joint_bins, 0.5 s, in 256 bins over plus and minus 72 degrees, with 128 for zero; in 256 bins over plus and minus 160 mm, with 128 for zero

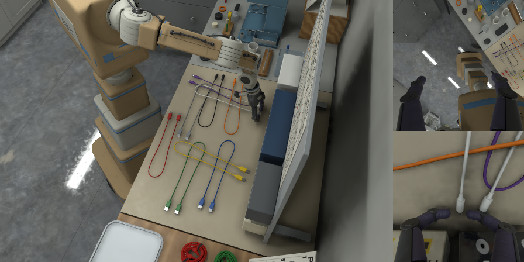R joints 74 47 -122 70 -43 -15 83, 416 -506 4, 18 -26 -95, 82 57 0, 27, tips 0 -22 130, 0 21 131. L joints 161 -2 -146 74 -82 81 -139, 358 197 557, 0 0 -100, 0 -100 0, 126, tips 0 75 146, 0 -74 147. Torso joints 580. Base. Camera -298 -1099 1177, 31 48 -82, 82 -57 -3

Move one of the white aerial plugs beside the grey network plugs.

128 129 129 136 126 122 133 55 128 128 128 128 128 128 128 128 128 128 128 128 128 255 128 128 128 128 128 128 128 128 128 128
